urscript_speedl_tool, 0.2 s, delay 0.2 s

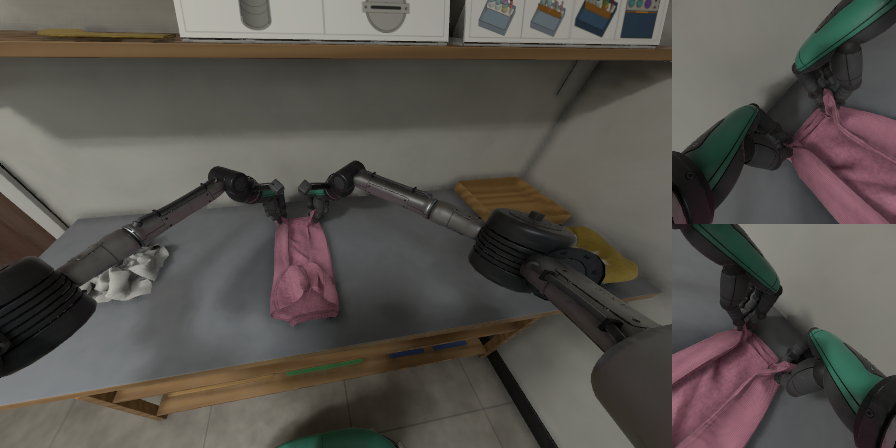R -58 454 520, -14 99 -6, -51 -2 86, 0, tips 15 36 123, 21 49 125, 3 45 124, -12 47 122, -28 49 109. L -156 453 512, 16 99 -3, -25 1 -97, 0, tips 14 -39 124, 22 -50 125, 4 -46 125, -13 -47 122, -28 -49 110. Base. Head -9 34. Camera 1282, 1 68 73, 100 -2 0

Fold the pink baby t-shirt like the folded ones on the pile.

speedl(in_tool([0.022, -0.038, -0.075, -0.16, 0.02, -0.02]), a=5) # right
rq_move(255) # right
set_thumb([0.000, 0.000, 0.000]) # right
set_index([0.000, 0.000, 0.000]) # right
set_middle([0.000, 0.000, 0.000]) # right
set_ring([0.000, 0.000, 0.000]) # right
set_little([0.000, 0.000, 0.000]) # right
speedl(in_tool([0.028, 0.038, -0.074, 0.14, 0.04, 0.01]), a=5) # left
rq_move(255) # left
set_thumb([0.000, 0.000, 0.000]) # left
set_index([0.000, 0.000, 0.000]) # left
set_middle([0.000, 0.000, 0.000]) # left
set_ring([0.000, 0.000, 0.000]) # left
set_little([0.000, 0.000, 0.000]) # left
set_base([0.000, 0.000, 0.00])
set_head([0.00, 0.00])
